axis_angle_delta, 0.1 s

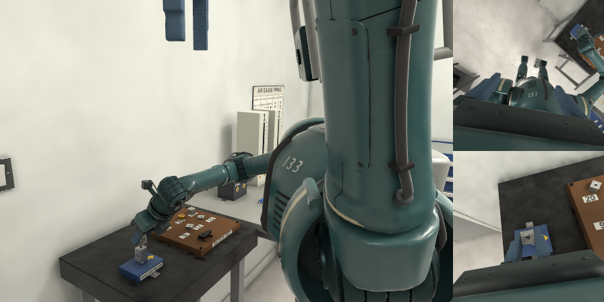R 510 -234 951, 56 -26 -79, -41 -91 1, 24. L 264 116 1442, 0 0 -100, 0 -100 0, 110. Base. Camera 153 531 1389, 14 -96 -22, -99 -15 1

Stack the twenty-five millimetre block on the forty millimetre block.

right position: 0.0 0.0 -1.2; rotation: 0.64 -0.47 0.61 0.1; gripper: 0.0
left position: 0.0 0.0 0.0
base: 0.0 0.0 0.0
